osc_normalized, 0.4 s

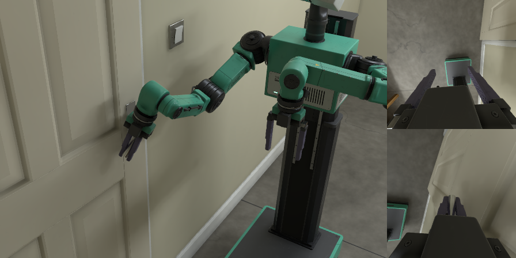R 604 -357 947, 19 -35 -92, 19 -90 38, 16. L 429 75 1026, 0 0 -100, 0 -100 0, 80. Camera 1505 443 1764, -73 -45 -52, -54 84 2

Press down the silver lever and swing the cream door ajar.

[0.187, 0.422, 0.115, -0.045, -0.396, -0.146, 1.00, -0.136, 0.360, -0.001, 0.000, 0.000, 0.001, -1.00]
